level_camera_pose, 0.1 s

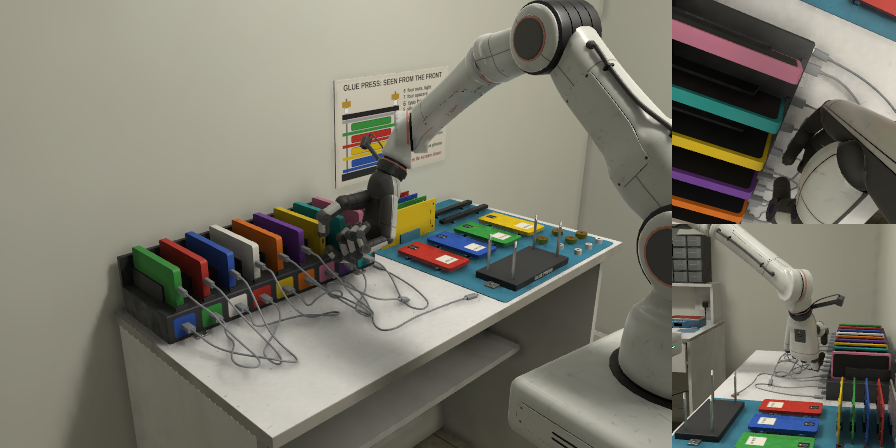R -36 467 1188, -85 32 -42, 31 95 9, 8, tips 24 46 154, 25 89 157, 9 62 105, -14 57 94, -31 55 85. Base. Camera 572, -1 34 94, 100 2 0
R491617547415532458531595509008t500500500i500500500m500500500r500500500l500500500 B500500500

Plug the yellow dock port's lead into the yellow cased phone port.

R494615546418542462542590508007i500499500m500501500l500501499
